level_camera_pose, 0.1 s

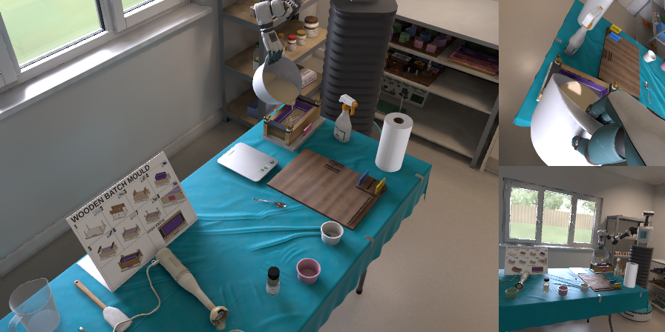R 105 1157 2009, -14 97 22, 59 26 -77, 0, tips 16 43 123, 21 58 125, 3 53 126, -12 58 120, -26 73 109. Base. Camera 1434, 0 67 74, 100 0 0
R526789752486597522559526423000t500500500i500500500m500500500r500500500l500500500 B500500500

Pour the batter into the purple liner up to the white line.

R527788752486597520559525423000t503532483i500488496m502487493r500496498l500499500
